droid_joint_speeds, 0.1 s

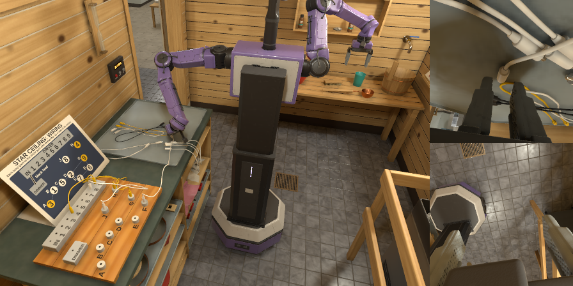R joints 156 -15 -54 116 52 -77 -43, 348 -473 361, 0 0 -100, 0 -100 0, 94. L joints 102 101 -63 112 -107 117 -35, -133 471 43, 46 45 -76, -70 71 0, 23. Torso joints 836. Base. Camera -1368 -88 1023, 76 19 -62, 25 -97 1

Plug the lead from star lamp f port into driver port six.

[-0.01, 0.01, 0.00, -0.01, 0.00, 0.00, 0.01, 0.00, 0.08, 0.12, 0.04, -0.11, 0.07, -0.11, 0.03, 0.76, 0.000, 0.000, 0.000, 0.00]
